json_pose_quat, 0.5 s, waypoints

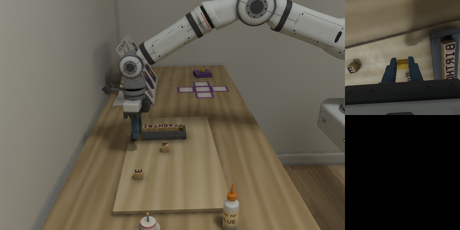R 769 -24 87, 0 0 -100, -13 -99 0, 23. Base. Camera 644 884 543, 1 -92 -40, -100 0 -2
{"arm": {"position": [0.769, -0.024, 0.087], "rotation": [0.002, 0.998, -0.065, 0.000], "gripper": 0.023}, "base": [0.000, 0.000, 0.000]}

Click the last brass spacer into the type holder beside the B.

{"arm": {"position": [0.793, -0.124, 0.097], "rotation": [0.003, 1.000, 0.005, -0.003], "gripper": 0.014}}
